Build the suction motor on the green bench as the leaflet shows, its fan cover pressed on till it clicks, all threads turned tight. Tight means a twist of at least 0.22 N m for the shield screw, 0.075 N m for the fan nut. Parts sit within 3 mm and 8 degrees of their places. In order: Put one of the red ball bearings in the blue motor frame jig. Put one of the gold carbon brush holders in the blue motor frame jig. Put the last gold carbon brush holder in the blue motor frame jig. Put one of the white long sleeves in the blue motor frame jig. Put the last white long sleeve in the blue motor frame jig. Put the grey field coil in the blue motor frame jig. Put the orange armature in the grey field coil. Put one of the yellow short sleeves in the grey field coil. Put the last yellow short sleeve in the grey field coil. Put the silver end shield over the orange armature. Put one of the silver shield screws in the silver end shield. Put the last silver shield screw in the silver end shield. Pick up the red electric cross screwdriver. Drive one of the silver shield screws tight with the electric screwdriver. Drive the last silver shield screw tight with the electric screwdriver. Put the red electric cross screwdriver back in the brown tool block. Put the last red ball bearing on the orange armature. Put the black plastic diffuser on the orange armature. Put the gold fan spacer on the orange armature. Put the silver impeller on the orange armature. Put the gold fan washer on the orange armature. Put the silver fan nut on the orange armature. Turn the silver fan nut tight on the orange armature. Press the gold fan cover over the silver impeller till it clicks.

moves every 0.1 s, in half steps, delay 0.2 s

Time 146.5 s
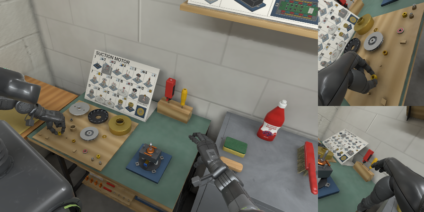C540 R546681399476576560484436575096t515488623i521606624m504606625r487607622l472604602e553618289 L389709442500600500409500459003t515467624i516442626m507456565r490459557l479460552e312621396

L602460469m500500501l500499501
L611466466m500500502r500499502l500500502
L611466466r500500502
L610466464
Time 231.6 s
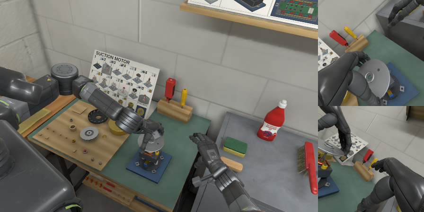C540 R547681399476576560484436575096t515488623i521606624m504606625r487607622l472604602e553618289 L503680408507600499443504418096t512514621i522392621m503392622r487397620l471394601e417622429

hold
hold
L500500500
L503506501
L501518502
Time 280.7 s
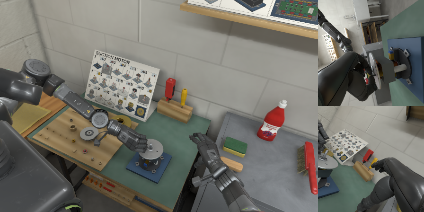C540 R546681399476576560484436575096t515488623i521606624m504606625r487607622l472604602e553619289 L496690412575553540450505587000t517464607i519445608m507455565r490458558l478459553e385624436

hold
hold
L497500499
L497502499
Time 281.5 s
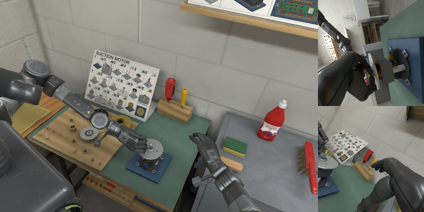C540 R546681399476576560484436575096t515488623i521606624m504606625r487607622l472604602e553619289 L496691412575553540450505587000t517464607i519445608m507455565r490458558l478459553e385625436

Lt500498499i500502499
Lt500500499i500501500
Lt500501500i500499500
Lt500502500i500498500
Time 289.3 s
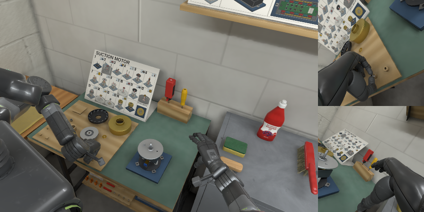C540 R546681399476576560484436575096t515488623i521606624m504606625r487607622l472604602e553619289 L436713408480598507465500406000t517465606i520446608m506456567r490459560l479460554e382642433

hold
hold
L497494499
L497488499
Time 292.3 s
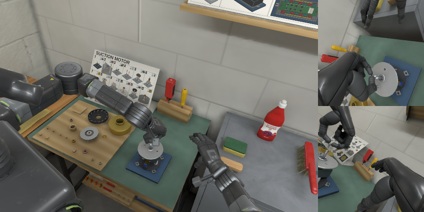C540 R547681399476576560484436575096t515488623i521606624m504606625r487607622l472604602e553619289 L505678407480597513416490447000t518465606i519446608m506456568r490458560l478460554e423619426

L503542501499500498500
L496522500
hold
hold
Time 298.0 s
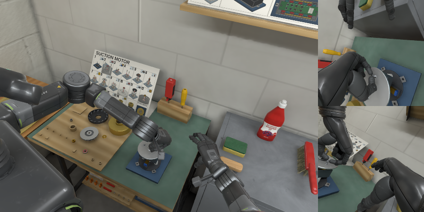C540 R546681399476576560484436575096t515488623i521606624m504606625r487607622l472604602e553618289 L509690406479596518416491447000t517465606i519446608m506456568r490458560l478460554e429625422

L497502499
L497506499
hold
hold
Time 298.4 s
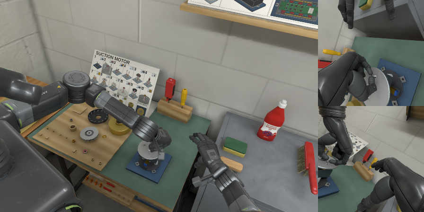C540 R546681399476576560484436575096t515488623i521606624m504606625r487607622l472604602e553618289 L509690406479596518416491447000t517465606i519446608m506456568r490458560l478460554e429625422

Lt501498499i500501500
Lt500499500
Lt500501500i500499500
Lt500502500
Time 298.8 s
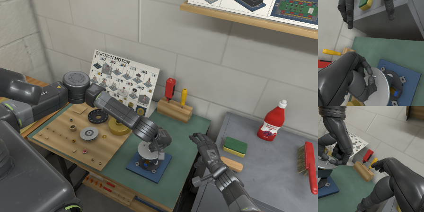C540 R546681399476576560484436575096t515488623i521606624m504606625r487607622l472604602e553618289 L509690406479596518415491447000t517465606i519446608m506456568r490458560l478460554e429625422

Lt500503501i500498500
Lt501503501i500497500
Lt500504500i499492500m500500502r500500502l500500501
Lt501502500m500500504l500500502
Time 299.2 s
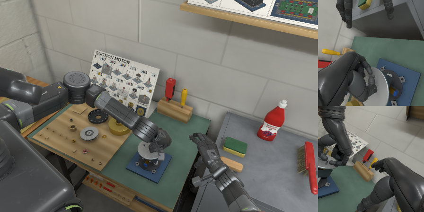C540 R547681399476576560484436575096t515488623i521606624m504606625r487607622l472604602e553618289 L509691406478596517416491447002t517467606i519444608m506456568r490458560l478460554e429626422

Lm500500505
Lt500499500m500500504r500500502l500500502
Lr500500502
Lm500500502r500500502l501500502
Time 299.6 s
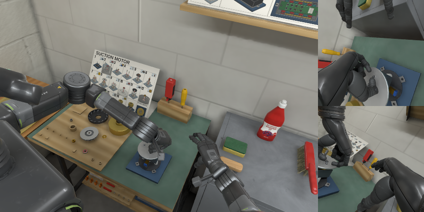C540 R546681399476576560484436575096t515488623i521606624m504606625r487607622l472604602e553618289 L509691406478596518416491447008t518470606i518437608m506456572r490458562l478460556e429626422

Lm500500501r500500502
hold
Lr500501501l500501501
hold
L496498500498496496500r500501501
L495498503495490491500
L491498505491482484500e485504510
L489498506489478481500
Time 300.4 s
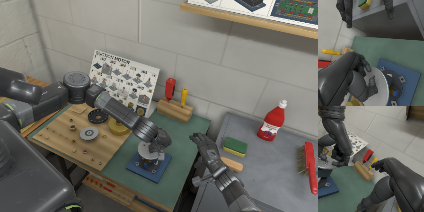C540 R547681399476576560484436575096t515488623i521606624m504606625r487607622l472604602e553618289 L509691406479596517416491447008t517469606i518437608m506457574r490459566l478461559e429626422

L489498506489476476500
L491500505487476477500
L491504505490482482500
L495508503
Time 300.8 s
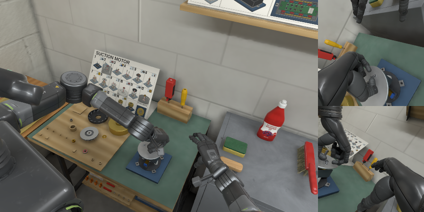C540 R546681399476576560484436575096t515488623i521606624m504606625r487607622l472604602e553619289 L508691407489599508423497436008t517469606i518437608m506457574r490460566l478461559e425628424

L497508499499498498500
hold
hold
hold
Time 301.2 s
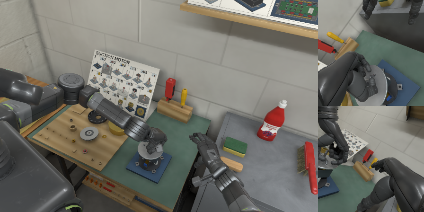C540 R546681399476576560484436575096t515488623i521606624m504606625r487607622l472604602e553619289 L508693408496600503429500430008t517469606i518437608m506457574r490460566l478461559e422631426

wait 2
L496500500
L496502500
hold
L497500499
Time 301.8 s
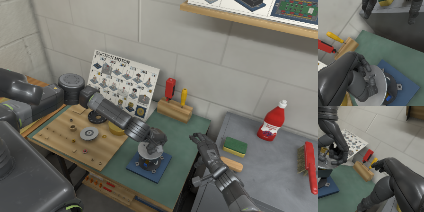C540 R546681399476576560484436575096t515488623i521606624m504606625r487607622l472604602e553619289 L508693407496600504429500430008t517469606i518437608m506457574r490460566l478461559e422631426

Li499500500
hold
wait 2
Lt500496500i500504500
Lt500495500
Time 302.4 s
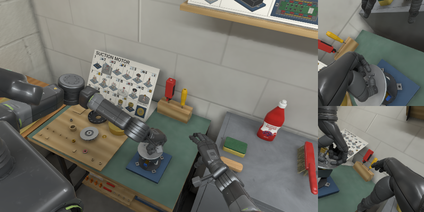C540 R546681399476576560484436575096t515488623i521606624m504606625r487607622l472604602e553619289 L508693407496600504429500430008t517469606i518437608m506457574r490460566l478461559e422631426

Li500505500
Li500505500
hold
Lt500499500i500505500
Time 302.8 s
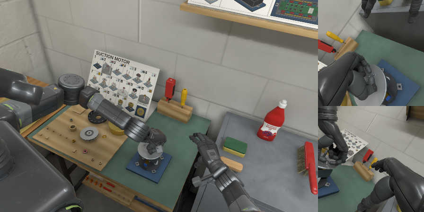C540 R546681399476576560484436575096t515488623i521606624m504606625r487607622l472604602e553619289 L508693407496600504429500430001t517465606i518441608m506457574r490460566l478461559e422631426

Lt500498500i500505500
hold
Lt500497500i500503500
Lt500501500i500501500
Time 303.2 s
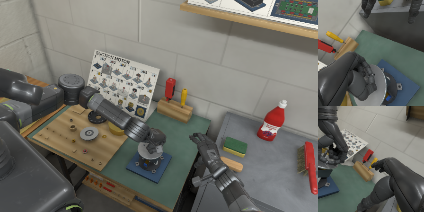C540 R546681399476576560484436575096t515488623i521606624m504606625r487607622l472604602e553619289 L508693407496600504429500430000t517463606i519447608m506457574r490460566l478461559e422631426

Lt500499499i500502499m500500499r500500499l501500499
Lm500500497r500500497l501500498
Lt501498499l501500497
Li500502499m500500497r500500497
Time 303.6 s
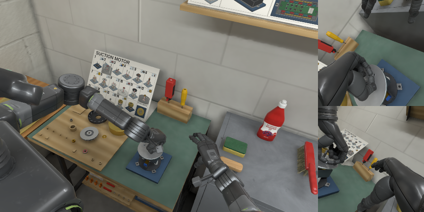C540 R546681399476576560484436575096t515488623i521606624m504606625r487607622l472604602e553619289 L508693407496600504429500430000t517463606i519448608m506457573r490460566l478461559e422631426

Lm500500497r500499497l500499498
hold
Lt500498499
hold
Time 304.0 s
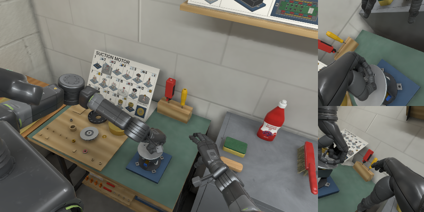C540 R546681399476576560484436575096t515488623i521606624m504606625r487607622l472604602e553619289 L508693408496600504429500430000t518462606i519448607m506456569r490459562l479460556e422631426

L499496498
L499494498
L503494496
L505494497
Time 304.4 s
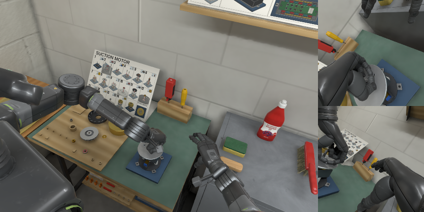C540 R546681399476576560484436575096t515488623i521606624m504606625r487607622l472604602e553619289 L508693407496600503429500430000t518462606i519448607m507456569r490459561l478460555e422631426

L509496495
L508498498
L505500497
L504502498
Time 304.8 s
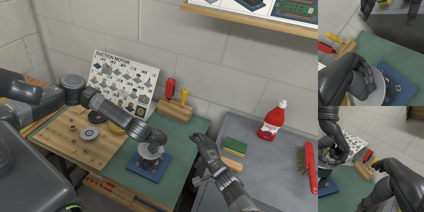C540 R546681399476576560484436575096t515488623i521606624m504606625r487607622l472604602e554619289 L509693407496600503429500430000t518462606i519448608m507456569r490459561l478460555e423631425

hold
hold
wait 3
Lt500499500
Lt500499500i500501500
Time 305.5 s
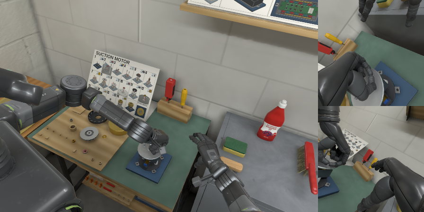C540 R546681399476576560484436575096t515488623i521606624m504606625r487607622l472604602e553619289 L510693406496600504429500430000t518462606i519448608m507456569r490459561l478460555e424631424

Lt500501500i500499500
Lt500502500i500498500
Lt500503500i500497500
Lt500503500i499497500
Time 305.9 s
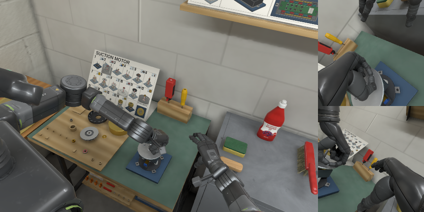C540 R546681399476576560484436575096t515488623i521606624m504606625r487607622l472604602e553619289 L510693406496600504429500430000t518463606i519448608m507456569r490459561l478460555e424631424

Lt500507501i498490500m500500501r500500501l500500501
Lt500505500i498488500m500500502r500500502l500500502
Lt500503500i499490500m500501503r500501503
Li500497500m500501503r500501503l500500502
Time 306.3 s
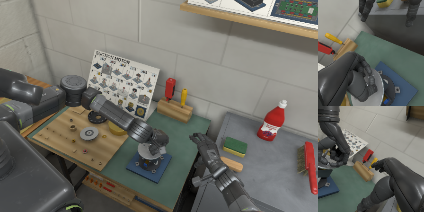C540 R546681399476576560484436575096t515488623i521606624m504606625r487607622l472604602e553619289 L510693407496600504429500430005t518468606i518441607m506457569r490459562l478460556e424631424

Li500501500m500500503r500500502
Lr500500502
Lm500499502l500501501
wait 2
L497496499l501500501
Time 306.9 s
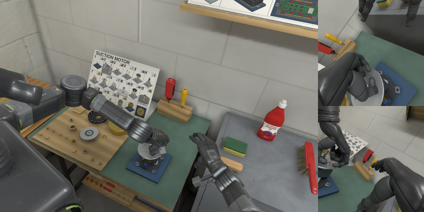C540 R546681399476576560484436575096t515488623i521606624m504606625r487607622l472604602e553619289 L510693407496600504429500430009t518470606i518436607m507457574r490460566l478461559e424632424

L496494500499502498500
L493494504499506498500l501500501
L489496506499508498500
L491500505499506498500
L493502504499504498500
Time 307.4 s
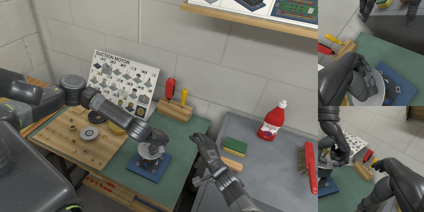C540 R547681399476576560484436575096t515488623i521606624m504606625r487607622l472604602e553619289 L510693407497600503427500432009t518470606i518436607m507457574r490460566l479461560e423631425

hold
hold
hold
hold
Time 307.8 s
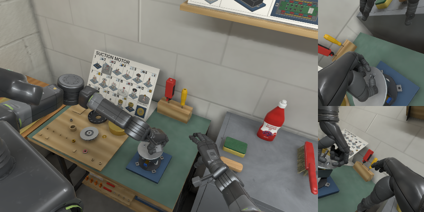C540 R547681399476576560484436575096t515488623i521606624m504606625r487607622l472604602e553619289 L509693408498600503425500434009t518470606i518436607m507457574r490460566l479461560e421632426

hold
Lt500496500i501504500
hold
Lt500496500i500504500
Li500504500
Li500504500
Lt500499500i501504500
